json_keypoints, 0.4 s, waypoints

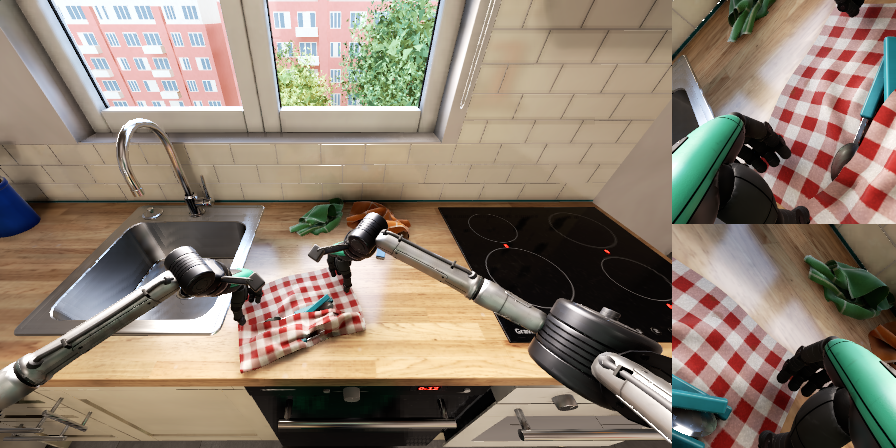R 505 -12 186, -17 -4 -99, 90 41 -17, 50, tips 15 14 125, 21 79 125, 4 79 125, -13 80 122, -28 82 109. L 421 203 185, -19 0 -98, -97 18 18, 50, tips 15 -14 124, 21 -79 125, 4 -79 126, -12 -80 122, -28 -82 110. Base. Head 0 39. Camera 90 0 714, 77 0 -64, 0 -100 0
{"right": {"points": [525.1, -7.2, 304.0, 474.0, -26.1, 191.5, 536.6, 2.7, 179.9], "thumb": [14.7, 14.1, 124.7], "index": [21.1, 78.9, 125.3], "middle": [3.9, 79.0, 125.5], "ring": [-12.7, 80.0, 121.8], "little": [-27.6, 82.1, 109.4]}, "left": {"points": [443.6, 202.9, 303.1, 387.4, 209.2, 191.5, 455.3, 196.9, 178.7], "thumb": [15.1, -14.2, 124.3], "index": [21.3, -79.4, 125.4], "middle": [4.0, -79.4, 125.5], "ring": [-12.2, -79.5, 121.5], "little": [-27.8, -82.0, 109.5]}, "base": [0.0, 0.0, 0.000], "head": [0.001, 0.680]}

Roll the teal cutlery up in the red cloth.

{"right": {"points": [525.0, -7.0, 301.7, 474.1, -25.9, 189.1, 537.1, 3.0, 177.7], "thumb": [14.5, 14.3, 124.5], "index": [21.1, 79.1, 125.3], "middle": [3.9, 78.9, 125.5], "ring": [-13.0, 80.6, 121.7], "little": [-28.0, 81.6, 109.1]}, "left": {"points": [443.7, 203.1, 301.0, 387.7, 209.4, 189.4, 455.8, 197.1, 176.6], "thumb": [15.4, -13.4, 124.3], "index": [21.2, -80.1, 125.1], "ring": [-12.1, -79.6, 121.5], "little": [-27.8, -82.1, 109.5]}, "head": [0.003, 0.681]}
